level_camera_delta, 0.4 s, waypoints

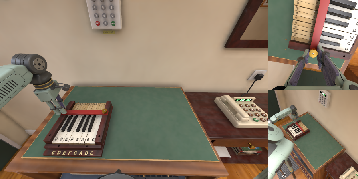R -368 410 343, 0 100 0, 20 0 -98, 24. Base. Camera 517, 0 64 77, 100 0 0

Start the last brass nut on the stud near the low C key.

R501500500500600500476 B500500500
